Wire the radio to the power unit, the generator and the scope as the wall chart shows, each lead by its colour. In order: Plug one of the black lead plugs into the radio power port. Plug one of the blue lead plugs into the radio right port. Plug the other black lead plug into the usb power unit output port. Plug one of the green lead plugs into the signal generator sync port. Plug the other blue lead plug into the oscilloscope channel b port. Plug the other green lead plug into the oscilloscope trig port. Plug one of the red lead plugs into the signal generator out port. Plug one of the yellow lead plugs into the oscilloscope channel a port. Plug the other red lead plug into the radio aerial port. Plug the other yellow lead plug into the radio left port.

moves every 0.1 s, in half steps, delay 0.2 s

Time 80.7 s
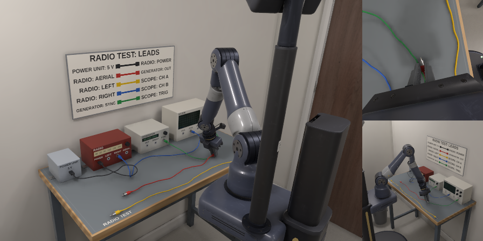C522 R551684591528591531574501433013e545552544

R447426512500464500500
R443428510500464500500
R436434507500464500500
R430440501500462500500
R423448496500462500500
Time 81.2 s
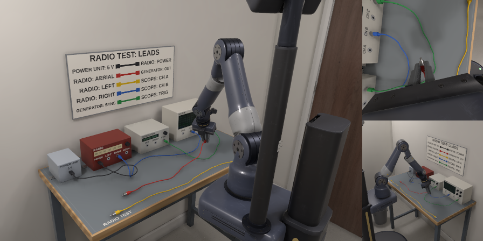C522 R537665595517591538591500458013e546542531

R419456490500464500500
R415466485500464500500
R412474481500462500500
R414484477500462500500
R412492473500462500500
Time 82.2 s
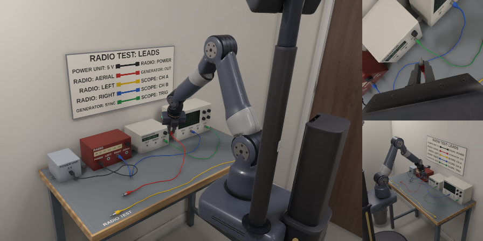C522 R491654586489591541596500527013e537538518

R432558497500464500500
R442564504500466502500
R452566508500466502500
R471552508500474500500
R482538505500482500500
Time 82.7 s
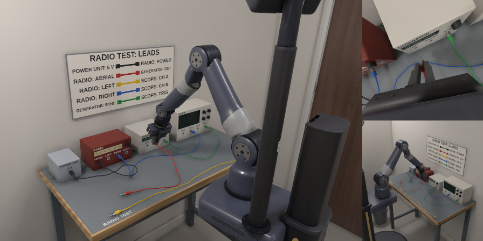C522 R472670585476591535582500557013e525548526

R490522503500490500500
R496512502
hold
hold
hold
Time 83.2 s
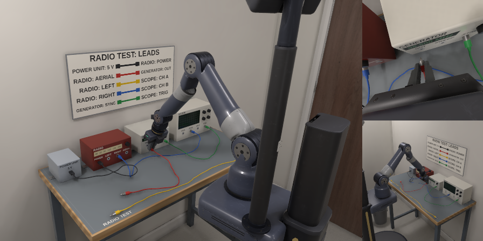C522 R468678586472591531574500567013e520556531

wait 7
R501498510500500502500
R499498518
R498500520
R495500518502500502500
R495498514
R495496508
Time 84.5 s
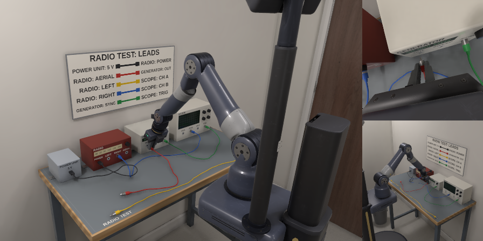C522 R468678589472591531574500567013e520557533

R493498509
R491498511
R489498515502500502500
R485500519
R482498521504500504500
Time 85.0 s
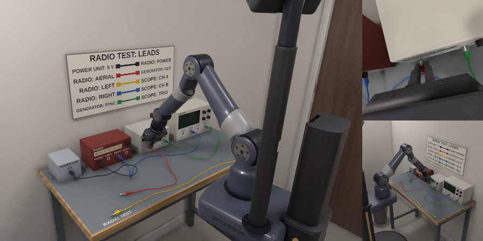C522 R466677592471590532574500567013e519558534

R482498521504500504500
R484498521506500506500
hold
hold
R491498511504500504500
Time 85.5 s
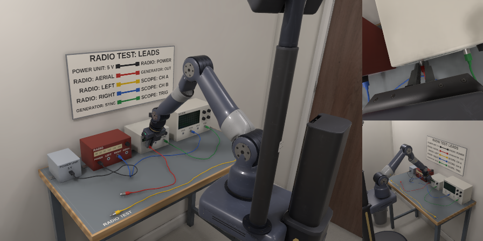C522 R465678593472591531574500567013e519560535

R498498504
R502498500502500502500
R504498498
R504498498500500500500
hold
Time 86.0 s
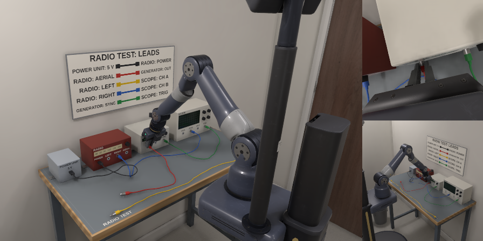C522 R465678593471590532574500567013e519559535

hold
R504498498500500500518
hold
hold
hold
hold
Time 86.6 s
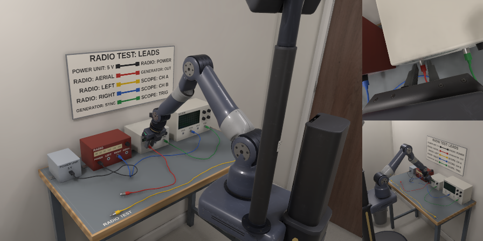C522 R465678593471590532574500567029e519559535

hold
R510490495
R525476488500504500500
R551464486500512500500
R575462490500522500500
R592466497500530500500
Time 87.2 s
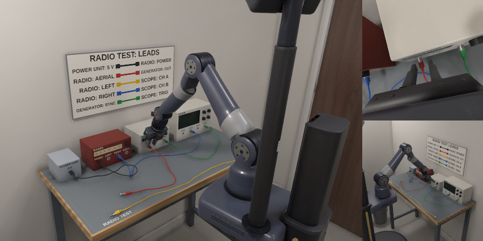C522 R469674591472590533576500565031e521556533

R602474502500534500500
R605482508500534500500
R609486514500534500500
R610488516500534500500
R606490516500532500500
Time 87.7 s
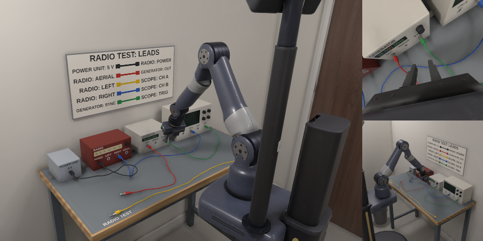C522 R494667592482590540591500541031e533546529

R606494518502532500500
R608496520502534500500
R608496520500534500500
R606496520500534498500
R606498520500534498500
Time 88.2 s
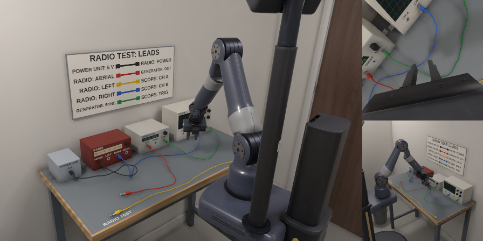C522 R523665597494590544599501511031e545541529

R604500520500534500500
R604500520502534500500
R608502520502534498500
R604504520500532498500
R608504522500534500500
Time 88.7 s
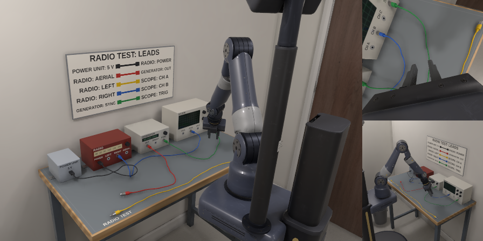C522 R551665602508590544598501480031e555541532

R606506520502534500500
R604508518502534498500
R606512518500534498500
R606514520500534500500
R602520518500532500500
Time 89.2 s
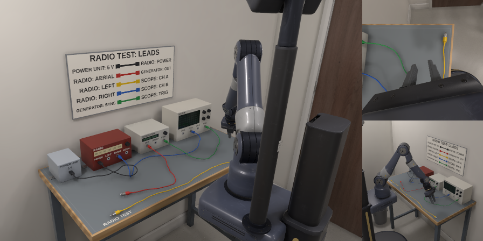C522 R580668607522589539587500450031e566543537

R595526515500532498500
R577528510502528498500
R557526508502520498500
R535520505500514500500
R518512503500508500500
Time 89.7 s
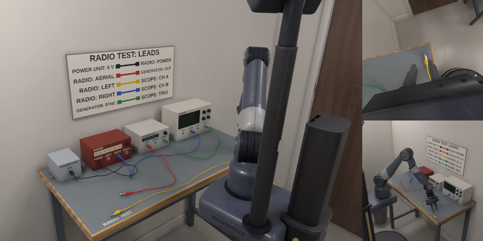C522 R604674611532589531569500428031e577551545

R508506499
hold
hold
hold
hold
hold
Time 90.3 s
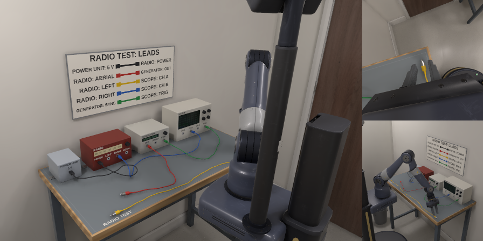C522 R608677612534589530566500425031e580554548

R498500498
R496500498
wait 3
R498512500
R494526500500502500500
R494534500
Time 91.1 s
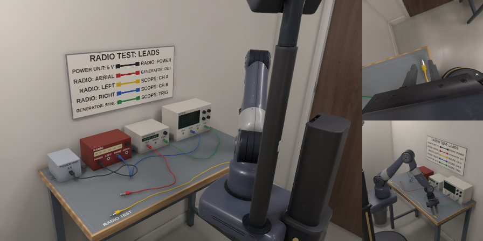C522 R608677612534589530566500425031e579554548

R496534500
R498528500
R498520500
R500510498
hold
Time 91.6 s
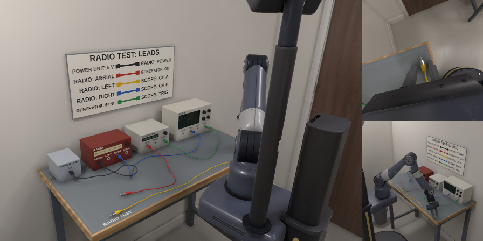C522 R607686612534589529565500424031e579559553

hold
R500498498500500500476
hold
hold
hold
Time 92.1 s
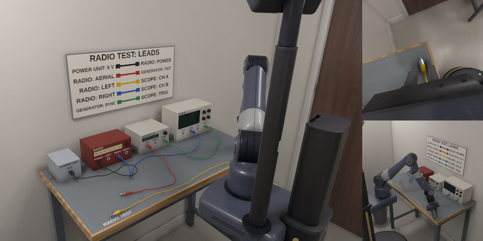C522 R607687612534589529565500424025e580560554

hold
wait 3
R490482505500494500500
R479462512500488500500
R465444515500478500500
R457436517500470500500
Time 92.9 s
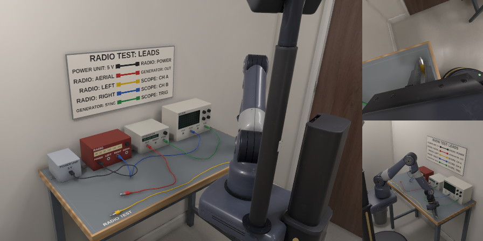C522 R605684613533589530567500426013e579559553

R449432520500466500500
R443436518500464500500
R437440517500462500500
R431446515500464500500
R427454514500464500500
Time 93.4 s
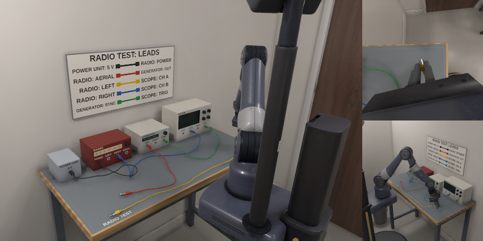C522 R592668618523589539586500449013e574549544

R421458514500462500500
R419466510500464500500
R414472509500464500500
R412480507500462500500
R412488505500462500500
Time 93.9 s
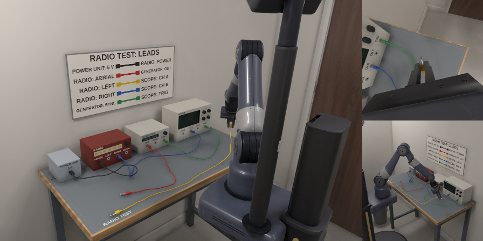C522 R572657622509589544598500480013e568543537

R412496501500464500500
R412500501500464502500
R412508501500464502500
R412514503500464500500
R416524505502464500500
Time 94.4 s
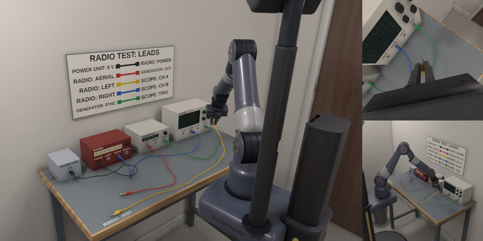C522 R547655623493589544599500515013e561543536

R420534506500464502500
R427544510500464500500
R435550513500464500500
R443556512500464500500
R455554512500468502500
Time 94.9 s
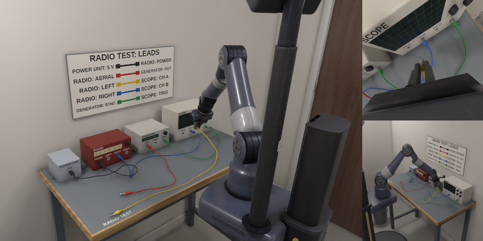C522 R526664625479589540588500547013e553550543

R467548509500474502500
R479534508502482500500
R488520505502490500500
R494510502
hold
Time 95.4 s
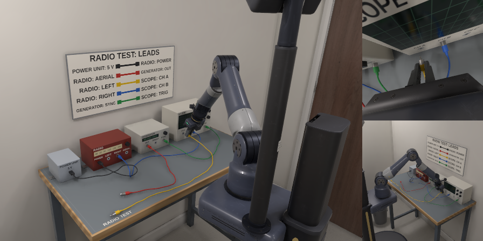C522 R516677629470589534575500566013e549561553

R500500498
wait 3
R502498498
R504498498
hold
hold
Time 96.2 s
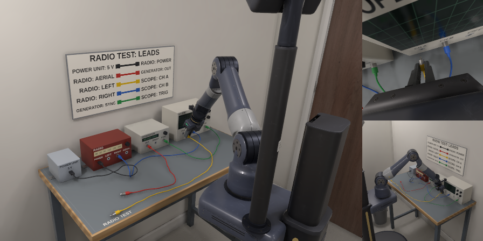C522 R515678629470589534574500567013e548562554

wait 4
R501500508
R499502518
R496502520
R493500515
R493498511
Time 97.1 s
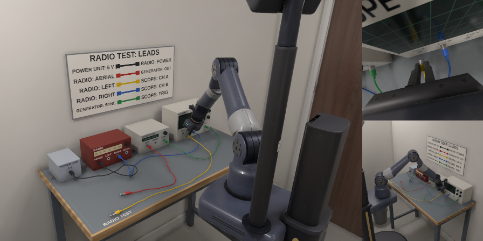C522 R515678631470589534574500567013e548564555

R495498508
R493496509
R491498511502500502500
R485498515
R481498519
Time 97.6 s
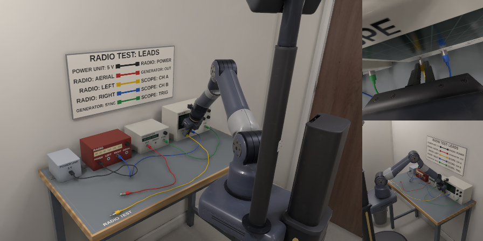C522 R513678634470589533574500567013e547566556

R480498524504500502500
R480498524506500504500
hold
hold
R491498513506500504500
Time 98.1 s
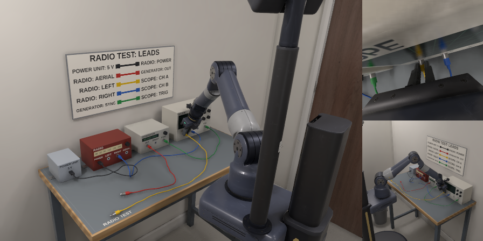C522 R512678635470590533574501567013e546568557

R498498504504500502500
R502498498
R502498496502500502500
R502498496500500500500
hold
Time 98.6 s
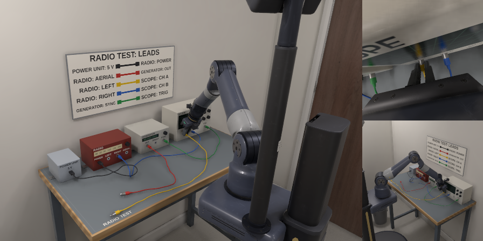C522 R512678635470589534574500567013e547567557

hold
R502498496500500500518
hold
hold
hold
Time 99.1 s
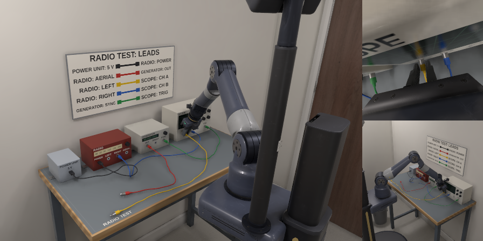C522 R512678635470589534574500567022e547567556

R502496496
R507482481500498500500
R507468463500494500500
R499462436500488500500
R485462413500480500500
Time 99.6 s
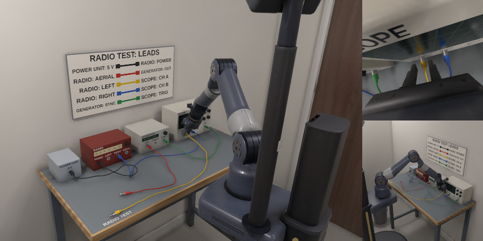C522 R513676633470589533574500568031e547565555

R472468402500476500500
R464476400500474500500
R458484399498474498500
R456488401498476498500
R452490399498474500500
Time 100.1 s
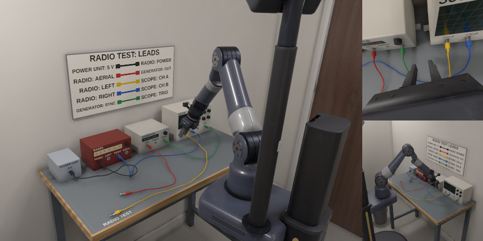C522 R508668611464589528561500579031e547551543

R452492403500474500500
R452494403500474500500
R452496403498476500500
R450498404498476500500
R448498404500474500500
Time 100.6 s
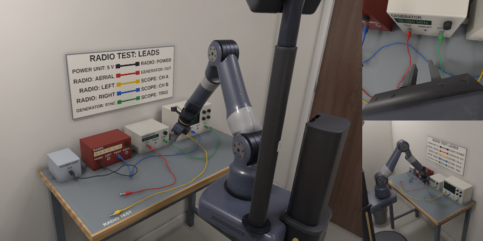C522 R494666583459590518538499592031e542544531

R448498404500474500500
R448498404498474500500
R451500406498474500500
R451502406500476500500
R448504404500476500500
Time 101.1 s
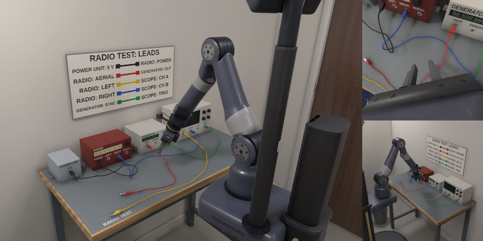C522 R481666559457590508518500598031e535540521

R448504404498474500500
R448506404498474500500
R451508408500474500500
R451512406500474500500
R453516405500476500500
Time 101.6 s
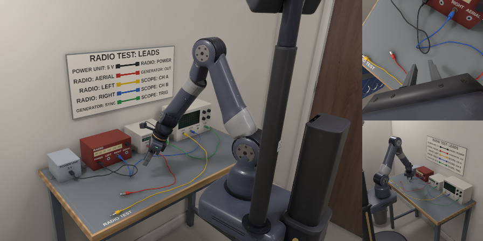C522 R466667531457590497493500600031e527540511

R455522407498476500500
R460526419498478500500
R469528436500482500500
R478524456500486500500
R490514477498492500500
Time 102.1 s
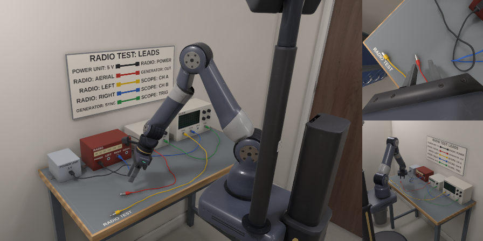C522 R453673507459591488471500596031e515544502

R495510488498496500500
hold
hold
hold
hold
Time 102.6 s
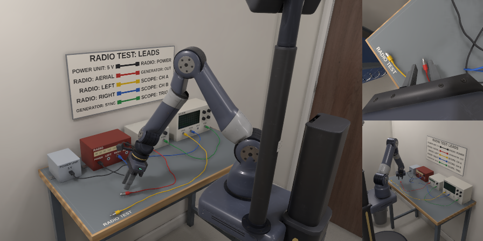C522 R451677502460591485466500594031e510547500

hold
R504498502
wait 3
R502514502
R502528504
R502536504
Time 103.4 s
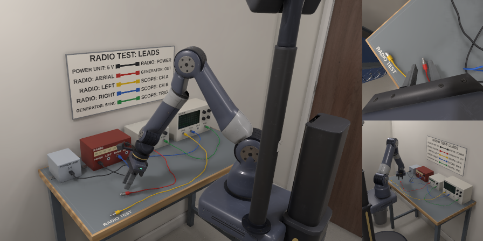C522 R451677503460591485466500594031e510547500

R502536502
R502528502
R502520502
hold
R502502500
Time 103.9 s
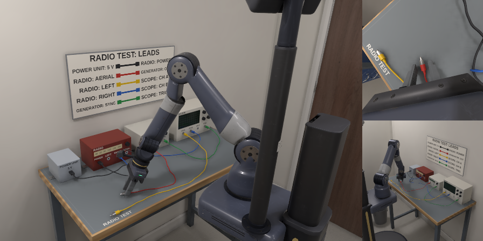C522 R451685503461591485466501594031e505553502

hold
R502500500502500500476
hold
hold
hold
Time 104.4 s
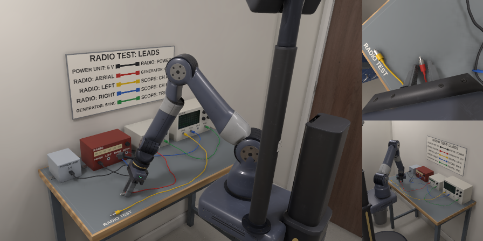C522 R451687503460591486466500594028e504554503

hold
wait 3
R495480510500506502500
R490458521500512502500
R484436531500522500500
R483424541500530500500
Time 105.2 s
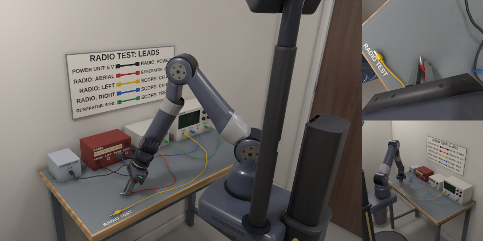C522 R451685504460591487468500595013e505553502

R482416550500536500500
R484418553498538500500
R485420559500538500500
R489424565500538500500
R494432575500538500500
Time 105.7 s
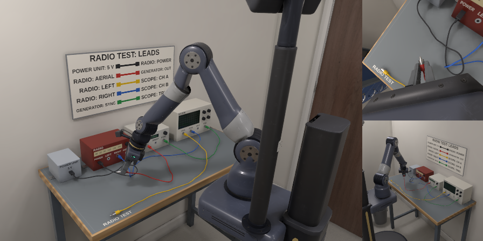C522 R446666515458591497494500600013e516543501

R500446580500538500500
R511470589500538500500
R517494593500536500500
R517522591500536500500
R512544583502536500500
